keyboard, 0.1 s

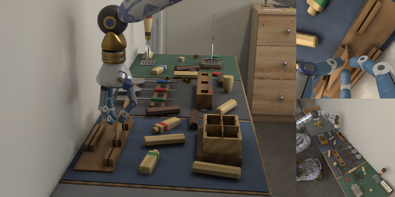R -83 426 1125, 1 100 0, -99 1 12, 15, tips 0 -15 146, 14 8 146, -14 8 146. Base. Camera 512, 0 32 95, 100 0 0

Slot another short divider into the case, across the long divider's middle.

> x8 thumb 0 2 0 index -1 -2 0 middle 1 -1 0
